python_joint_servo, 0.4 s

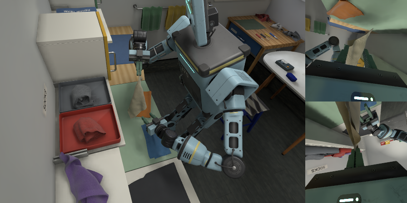R joints 65 17 -19 133 72 -96 1, 405 -42 375, 25 81 -53, -95 30 0, 2. L joints 42 57 -49 121 113 -28 -67, 388 94 155, 21 -94 -26, 98 22 -1, 43. Torso joints 444. Base. Camera 657 667 1012, -30 -59 -75, -93 35 10
right.servo_j([1.132, 0.294, -0.325, 2.329, 1.250, -1.682, 0.020])
right.gripper.move(0.002)
left.servo_j([0.733, 0.988, -0.862, 2.111, 1.977, -0.481, -1.165])
left.gripper.move(0.043)
torso.move(0.444)
base.move(0.000, 0.000, 0.000)

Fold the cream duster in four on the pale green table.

right.servo_j([1.145, 0.272, -0.416, 2.413, 0.993, -1.701, 0.232])
right.gripper.move(0.000)
left.servo_j([0.630, 0.980, -0.806, 2.136, 2.022, -0.403, -1.244])
left.gripper.move(0.042)
